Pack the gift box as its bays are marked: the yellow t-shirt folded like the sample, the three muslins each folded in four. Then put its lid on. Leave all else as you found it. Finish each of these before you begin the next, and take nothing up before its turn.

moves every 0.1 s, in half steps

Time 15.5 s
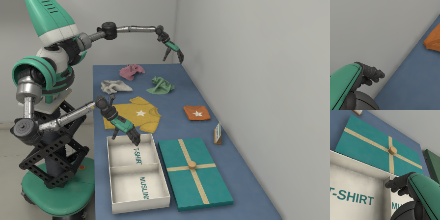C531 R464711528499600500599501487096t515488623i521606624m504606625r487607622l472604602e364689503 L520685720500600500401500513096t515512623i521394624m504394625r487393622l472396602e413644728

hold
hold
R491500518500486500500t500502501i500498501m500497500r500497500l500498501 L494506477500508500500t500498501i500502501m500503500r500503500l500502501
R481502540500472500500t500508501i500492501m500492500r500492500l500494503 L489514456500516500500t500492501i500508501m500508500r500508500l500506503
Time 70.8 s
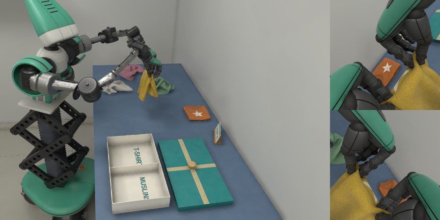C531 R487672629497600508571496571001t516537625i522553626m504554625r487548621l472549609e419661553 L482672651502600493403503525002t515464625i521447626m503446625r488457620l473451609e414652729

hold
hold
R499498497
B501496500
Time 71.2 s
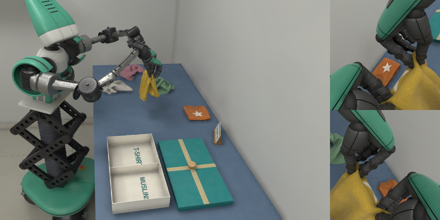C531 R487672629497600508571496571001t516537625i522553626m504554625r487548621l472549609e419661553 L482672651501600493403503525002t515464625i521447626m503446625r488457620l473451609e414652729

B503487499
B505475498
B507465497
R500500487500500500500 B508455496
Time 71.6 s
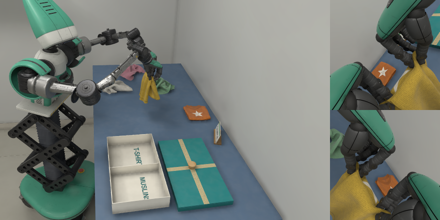C531 R488672618497600508571497570001t516537625i522553626m504554625r487548621l472549609e419661544 L483672640501600492403503526002t515464625i521447626m503446625r488457620l473451609e415652720

B510447495
L499498497 B511440494
B512436494
B513432494
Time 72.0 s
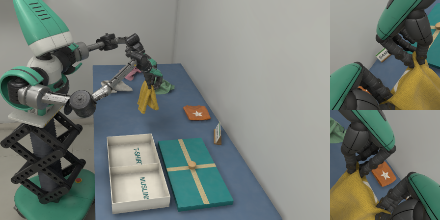C531 R489673590497600507572497569001t516537625i522553626m504554625r487548621l472549609e419661520 L485672612501600493404503527002t515464625i521447626m503446625r488457620l473451609e417652695

B514429494
R499498497 B514428494
B513430494
B513433494
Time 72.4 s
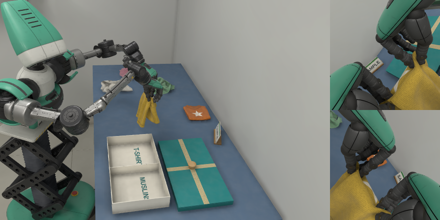C531 R490672558497600508573497568001t516537625i522553626m504554625r487548621l472549609e419661489 L486672580501600493404503529002t515464625i521447626m503446625r488457620l473451609e420652665

B512438494
B511444495
B509452495
B507461496
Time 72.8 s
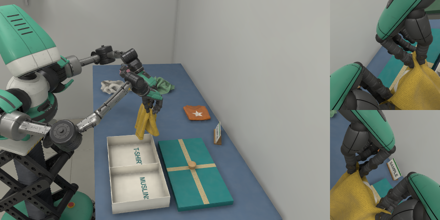C531 R490672536497600508574497567001t516537625i522553626m504554625r487548621l472549609e418661464 L486672558501600493405503530002t515464625i521447626m503446625r488457620l473451609e422652640

B505471497
B504481499
hold
hold
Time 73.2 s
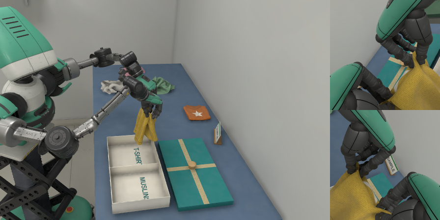C531 R490672526498600508574497567001t516537625i522553626m504554625r487548621l472549609e418661455 L486672548501600493405503530002t515464625i521447626m503446625r488457620l473451609e422651630

hold
hold
hold
hold
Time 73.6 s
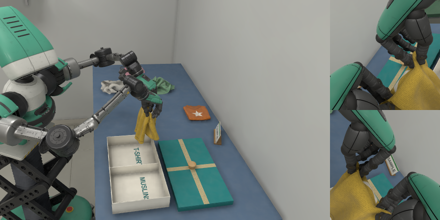C531 R490672527498600507574497567001t516537625i522553626m504554625r487548621l472549609e418661455 L486672550501600493405503530002t515464625i521447626m503446625r488457620l473451609e422652631

hold
hold
hold
hold
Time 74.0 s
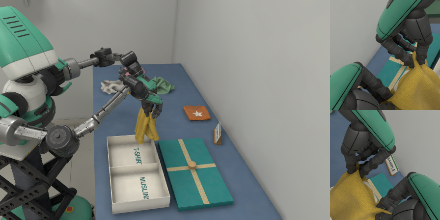C531 R490672527498600507574497567001t516537625i522553626m504554625r487548621l472549609e418661455 L486672549501600493405503530002t515464625i521447626m503446625r488457620l473451609e422652631

hold
hold
hold
hold
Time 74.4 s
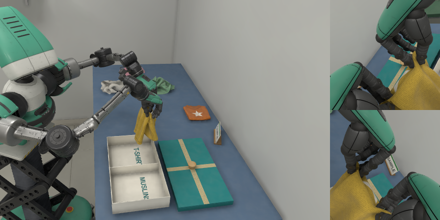C531 R490672527498600507574497567001t516537625i522553626m504554625r487548621l472549609e418661455 L486672549501600493405503530002t515464625i521447626m503446625r488457620l473451609e422652631

hold
hold
hold
hold
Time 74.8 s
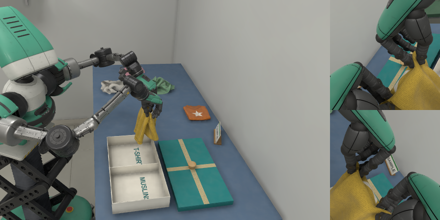C531 R490672527498600507574497567001t516537625i522553626m504554625r487548621l472549609e418661455 L486672549501600493405503530002t515464625i521447626m503446625r488457620l473451609e422652631

hold
hold
hold
hold
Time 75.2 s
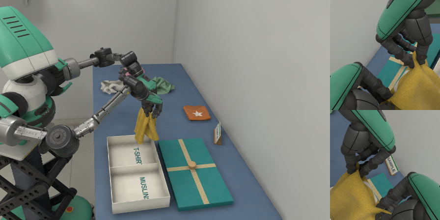C531 R490672527498600507574497567001t516537625i522553626m504554625r487548621l472549609e418661455 L486672549501600493405503530002t515464625i521447626m503446625r488457620l473451609e422652631

hold
hold
hold
hold
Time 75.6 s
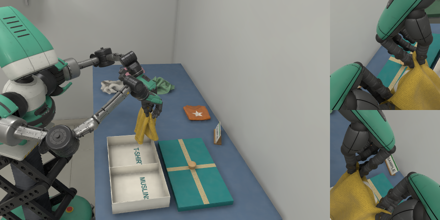C531 R490672527498600507574497567001t516537625i522553626m504554625r487548621l472549609e418661455 L486672549501600493405503530002t515464625i521447626m503446625r488457620l473451609e422652631

hold
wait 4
R495506502501500494500 L493506501501500494500
R490512502502500488500 L486512501502500488500
R486518501504500484500 L478516502504500484500
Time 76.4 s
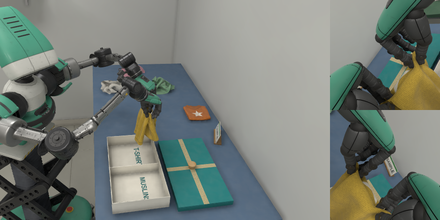C531 R489674527502600508574493567001t516537625i522553626m504554625r487548621l472549609e417663453 L486673549505600493405507530002t515463625i521447626m503446625r488457620l473451609e421652632

R485516503504500484500 L478514502504500484500
R485516503504500484500 L480516503504500484500
R487516502504500484500 L483518502504500484500
R490524502503500486500 L486524501504500484500
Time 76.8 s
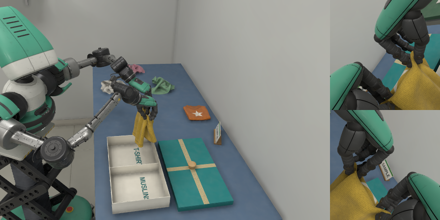C531 R487677528513599511573483566001t516537625i522553626m504554625r487548621l472549609e414669447 L482676550516599496406517531002t516463625i521446627m503446625r488457619l473451609e418654636

R494532499503500486500 L491530500505500487500
R496534498503500486500 L496534500504500488500
R498534499503500486500 L498536499502500488500
R498534499502500488500 L497534501503500486500
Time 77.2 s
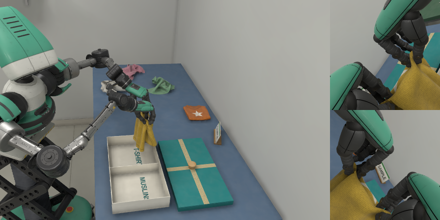C531 R486683528523596513571474566001t516537625i522553626m504554625r487548621l472549609e411675443 L481683550526597498408525531002t516463624i521446627m503446625r488457619l473451609e416657637

R498536499502500488500 L497534501503500486500
R496534498503500486500 L496534500505502487500
R496534498503500486500 L496536498505500487500
R499534497505500487500 L498536499503500486500
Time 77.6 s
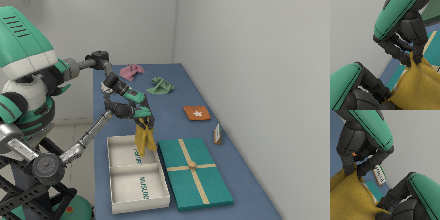C531 R486690528532594515568466565001t516538625i522553627m504554625r487548621l472549609e408681440 L481690550535594501411533532002t516463624i521446627m503446625r488457619l473451609e415660639

R498534499504500488500t505542476 L497532501502500488500
R498522499502500492500 L499520502502500492500
L497508501i497528486
hold
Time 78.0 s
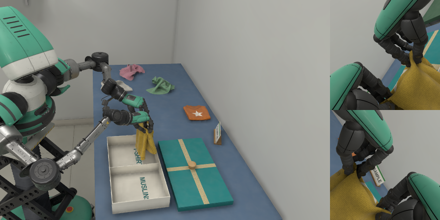C531 R486695528537591517566461564001t516538625i522553627m504554625r487548621l472549609e405685438 L481694550541591502413538532002t516463624i521446627m503446626r488457619l473451609e414662639

hold
hold
hold
hold
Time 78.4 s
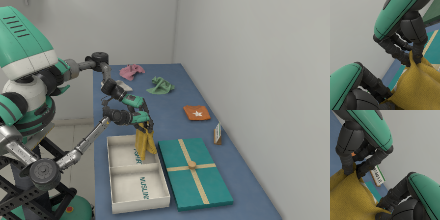C531 R486695528537591517566461564001t516538625i522553627m504554625r487548621l472549609e405685438 L481694550540591502413538532002t516463624i522446627m503446626r488457619l473451609e414662639

hold
hold
hold
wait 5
R488498496 L489498499
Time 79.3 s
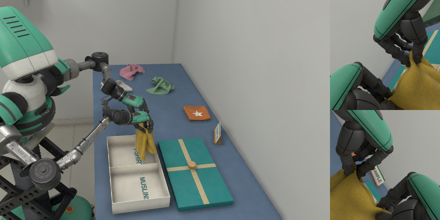C531 R486695528537591517566461564001t516538625i522553627m504554625r487548621l472549609e405685438 L481694550540591502413538532002t516463624i522446627m503446626r488457619l473451609e414662639

R479496493 L480496496
R472494492 L472494492
R472494492 L472494492
R472494492498498499500e490494481 L472494492e500492500
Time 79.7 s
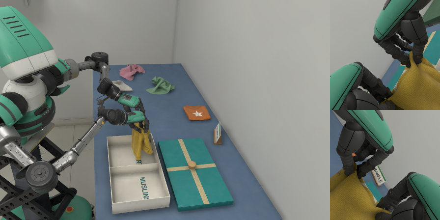C531 R481694527537591517566461564001t516538625i522553627m504554625r487548621l472549609e403686436 L476693548541591502413538532002t516463624i522446627m503446626r488457619l473451609e414662639

R475498491 L475496496
R483506493500500496500 L483506498500500496500
R492520498501500494500 L492520498502500492500
R498526499502500492500 L496526498503500490500
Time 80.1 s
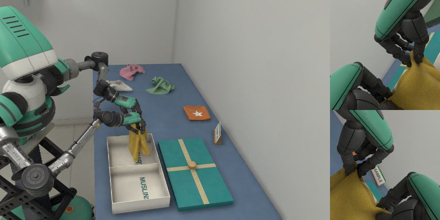C531 R478696526540590517564459565001t516538625i522553627m504554625r487548621l472549609e401687433 L473695548544590503415541533002t516463624i522446627m503446626r488457619l473451609e414662639

R500524500502500492500 L498524499502500492500
R498516499501500494500 L497516501501500494500
hold
hold
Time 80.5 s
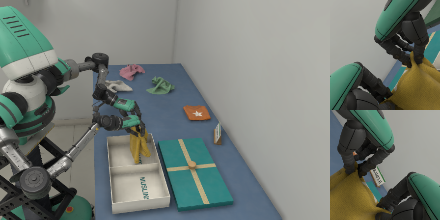C531 R478699526543589518563457564001t516538625i522553627m504554625r487548621l472549609e398690432 L473698548547588503416544533002t516463624i522446627m503446626r488457619l473451609e414664639

L500500500
hold
hold
hold
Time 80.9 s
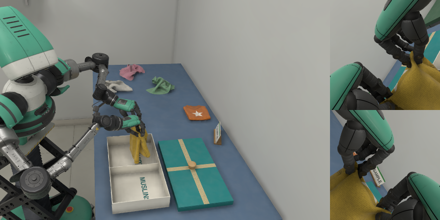C531 R478699526543589518563457564001t516538625i522553627m504554625r487548621l472549609e398690432 L473698548547588503416544533002t516463624i522446627m503446626r488457619l473451609e414664639

R503498499 L502498501
R511498501501500498500 L510500503
R519498503502500496500 L518500505501500498500
R523500503502500496500 L522500505502500496500
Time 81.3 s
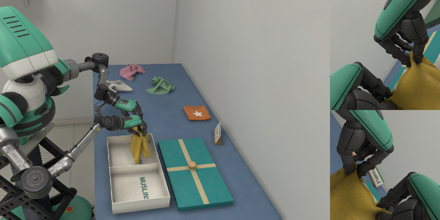C531 R480699526544588518562456564001t516538625i522553627m504554625r487548621l472549609e399690433 L475698548547588503416544533002t516463624i522446627m503446626r488457619l473451609e414664639

R525500504502500496500 L524500506
R525500504502500496500 L525500504502500496500
R525500504500500496500 L525500504
R526500502500500496500 L525500504502500496500
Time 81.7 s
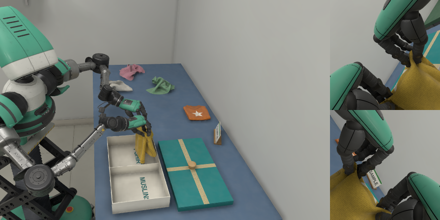C531 R486699527546587519561453564001t516538625i522553627m504554625r487548621l472549609e401690435 L481698549549587504417545533002t516463624i522446627m503446626r488457619l473451609e414664638

R526500502502500496500 L524500506500500496500
R523502503502500496500 L524504506500500496500
R522504505501500494500 L523506508500500496500
R522506505501500494500 L522506505503500495500
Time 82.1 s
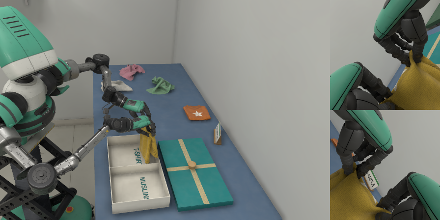C531 R491700528549585520560451564001t516538625i522554627m504554625r487548621l472549609e402690438 L486699550552585504419548534002t516463624i522446627m503446626r488457619l473451609e415665638

R520508504 L520508506503500495500
R513514500501500498500 L512514504
R504518500 L504518502e500500500
R498520499 L500520500e503498499
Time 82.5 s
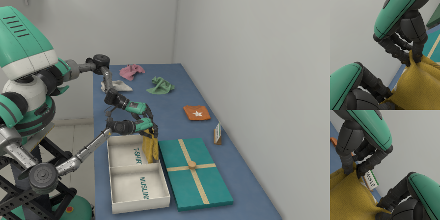C531 R493703528550584520559450563001t516538625i522554627m504554625r487548621l472549609e402691439 L488702551553584505420549534002t516463624i522446627m503446626r488457619l473451609e415665638

R498518499 L498520499
R498514499
L499504502
hold
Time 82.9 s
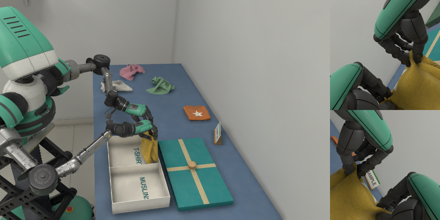C531 R493705528550584520559450563001t516538625i522554627m504554625r487548621l472549609e402693439 L488704551553584505420549534002t516463624i522446627m503446626r488457619l473451609e415666638

hold
hold
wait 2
R492502498499502497500 L492502498
R484506496 L483506498498500499500
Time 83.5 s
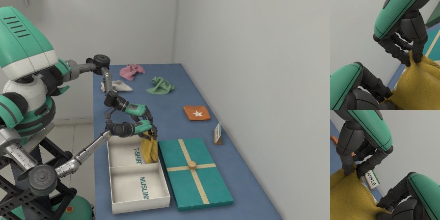C531 R492705528551584520559449563001t516538625i522554627m504554626r487548621l472549609e401693439 L487705550553584505420549534002t516463624i522446627m503446626r488457619l473451609e415666638

R480510496 L478510495
R480510496 L478510495
R480510494 L478508495
R480510496 L480508496
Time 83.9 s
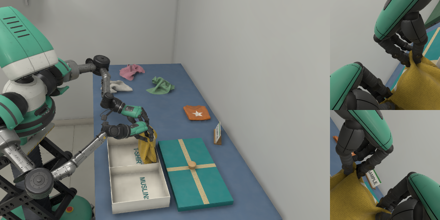C531 R488707527551584520559449563001t516538625i522554627m504554626r487548621l472549609e399696437 L483707549554584505420549534002t516463624i522446627m503446626r488457619l473451609e415667638

R480512496 L480510496
R480512494499500502500e489500487 L480514496
R480514494 L481514497499500502500
R480512494499500502500 L481512497
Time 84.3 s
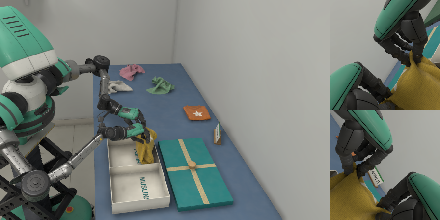C531 R484710527550584519559450563001t516538625i522554627m504554626r487548621l472549609e396696435 L479710549553585504419549533002t516463624i522446627m503446626r488457619l473451609e414668638

R480516494498500504500 L480514496501500503500
R480512494 L480514496501500503500
R480514496 L480514496
R480514494501500503500 L480514496498500504500
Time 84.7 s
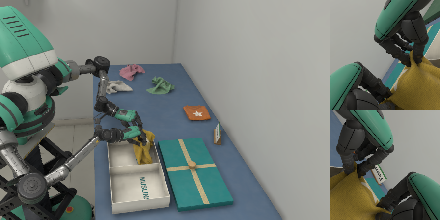C531 R480713526549585519560451563001t516538625i522554627m504554625r487548621l472549609e393698433 L475712548552585504419548534002t516463624i522446627m503446626r488457619l473451609e415669638

R482514495500500504500 L480514496
R482514495 L483514498500500504500
R481514497498500504500 L484514496500500504500
R482514495498500504500 L482514495
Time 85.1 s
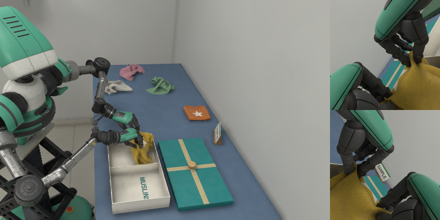C531 R476716525547586518561453564001t516538625i522554627m504554625r487548621l472549609e391699432 L471716547549587504417546533002t516463624i522446627m503446626r488457619l473451609e415670637

R485514494498500504500 L481514497498500504500
R484516496500500504500 L481516497500500504500
R482514495500500504500 L483514498500500504500
R482516495498500504500 L482514495500500504500
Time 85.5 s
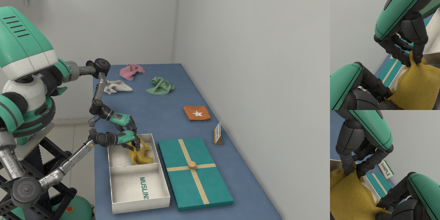C531 R473719524544588518563455564001t516538625i522554627m504554625r487548621l472549609e389700430 L468718546547588503416544533002t516463624i522446627m503446626r488457619l473451609e415672637

R482514495498500504500 L482514495
R484514496498500504500 L484514496498500504500
R490508497 L489510499
R496504500
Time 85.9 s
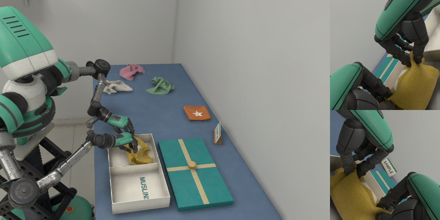C531 R470722523543589517564457564001t516538625i522553627m504554625r487548621l472549609e387701429 L465721545546589502415542533002t516463624i522446627m503446626r488457619l473451609e415673637

hold
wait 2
R495504497500500504500 L494504499501500503500
R489510494499500506500 L488510496500500504500
R485514494499500506500 L482512495499500506500
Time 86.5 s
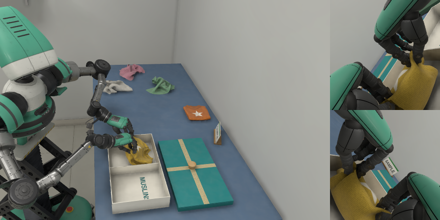C531 R469723523541590517565459564001t516538625i522553627m504554625r487548621l472549609e387701429 L464722545544590502415541533002t516463624i522446627m503446626r488457619l473451609e415674636

R483514493499500506500 L484512496499500506500
R485512494499500506500 L484512496501500507500
R485512494498500508500 L484512496501500507500
R485514494498498508500 L484512496499500506500e505498496
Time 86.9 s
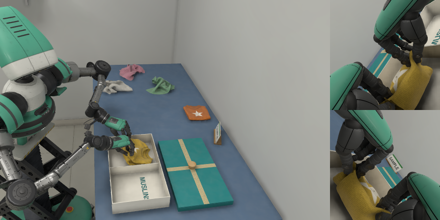C531 R466726522536592516566462564001t516538625i522553627m504554625r487548621l472549609e385701428 L460725544540592502413537533002t516463624i522446627m503446626r488457619l473451609e415675636

R485514494499498506500 L486514497499500506500
R487512495499500506500 L487512495499500506500
R488512496498500508500 L486512497498500508500
R488510496497500510500 L488510498498500508500
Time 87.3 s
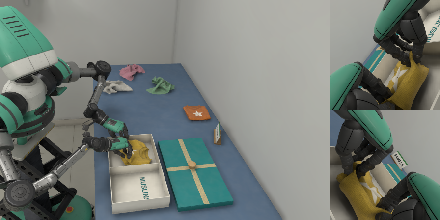C531 R463729521532594516568466565001t516538625i522553627m504554625r487548621l472549609e384701427 L457728543536593501411533532002t516463624i522446627m503446626r488457619l473451609e416675635

R488510496498500508500 L489510499498500508500
R488510498498500508500 L489512499498500508500
R488512496498500508500 L489510499498500508500
L492506498
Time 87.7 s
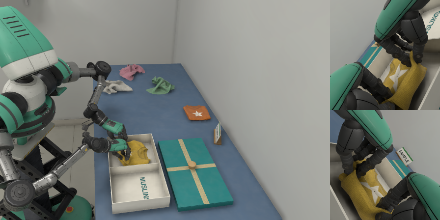C531 R460731521526595514570471566001t516538625i522553627m504554625r487547621l472549609e384700427 L455730543530595500410529532002t516463624i522446627m503446626r488457619l473451609e415675635

L496502500
hold
hold
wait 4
R506488501 L508488502
